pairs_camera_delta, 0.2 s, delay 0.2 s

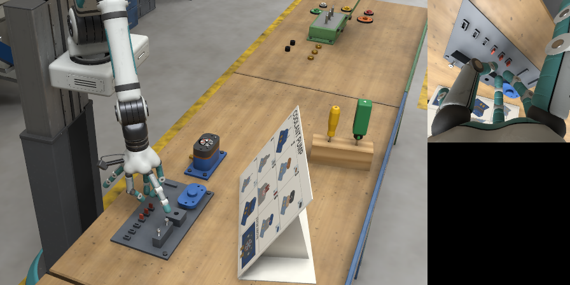R -184 140 1492, 8 87 49, 60 -43 67, 17, tips 0 -16 147, 112 -37 129, 10 13 147, -10 13 147, -112 -37 129. Base. Camera 1020, 3 -84 -55

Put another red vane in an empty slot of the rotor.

position x=-16 y=+43 z=-1 rotation rx=-0.7 ry=-10.1 rz=-7.2 grip=-1 thumb thumb_x=+0 thumb_y=+0 thumb_z=+0 index index_x=+0 index_y=+0 index_z=+0 middle middle_x=+0 middle_y=+0 middle_z=+0 ring ring_x=+0 ring_y=+0 ring_z=+0 little little_x=+0 little_y=+0 little_z=+0 | base forward=+0 left=+0 turn_left=+0.0
